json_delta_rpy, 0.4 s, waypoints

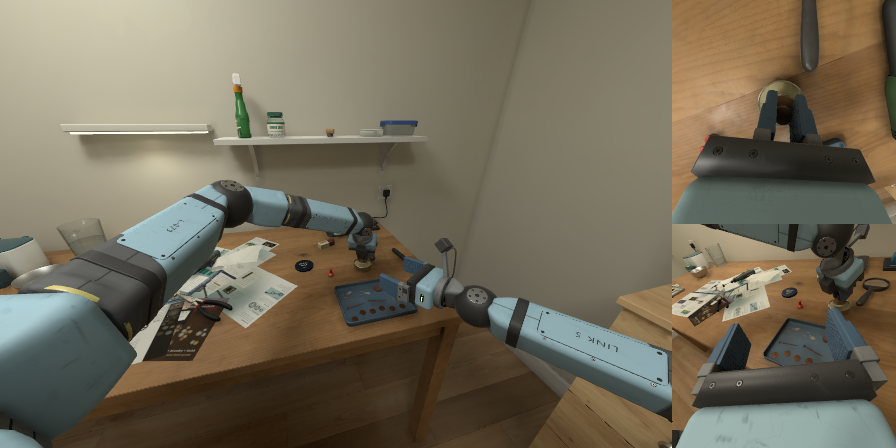R 614 150 176, 26 96 -9, 96 -26 0, 94. L 831 333 62, 42 12 -90, 26 -97 0, 19. Camera 147 47 509, 79 47 -40, 51 -86 0

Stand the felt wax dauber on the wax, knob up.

{"right": {"position": {"x": -0.2, "y": -0.1, "z": 0.2}}, "left": {"position": {"x": 2.4, "y": 0.1, "z": -11.2}, "rotation": {"roll": 0.0, "pitch": -0.1, "yaw": 0.1}, "grip": 0.52}}
